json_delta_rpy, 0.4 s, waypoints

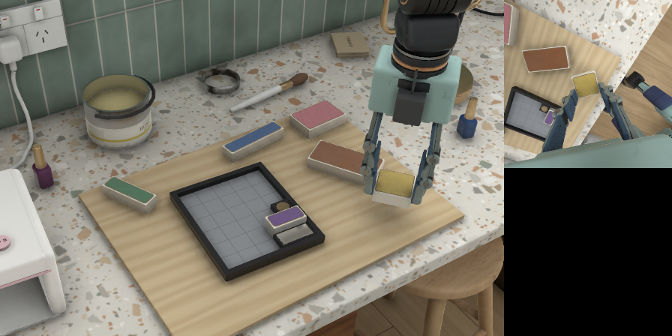R 449 22 77, 0 0 -100, -55 -84 0, 50. Camera -165 407 682, 73 -22 -64, -28 -96 2

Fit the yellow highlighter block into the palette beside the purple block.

{"arm": {"position": {"x": -11.4, "y": 113.5, "z": 3.7}, "rotation": {"roll": 0.1, "pitch": 0.2, "yaw": 27.6}, "grip": 0.32}}
